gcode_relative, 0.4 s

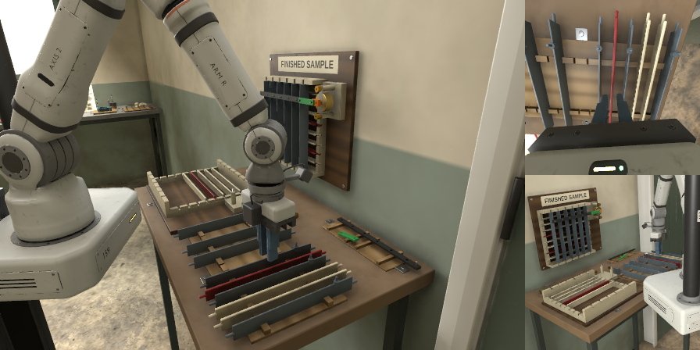R 506 -72 59, 0 0 -100, 57 -82 0, 15. Base. Camera 493 -622 423, 1 94 -34, 100 -2 -3

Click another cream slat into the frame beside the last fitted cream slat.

G91 G1 X19.4 Y-39.8 Z-10.0 A0.0 B-0.1 C-7.3 S15.4
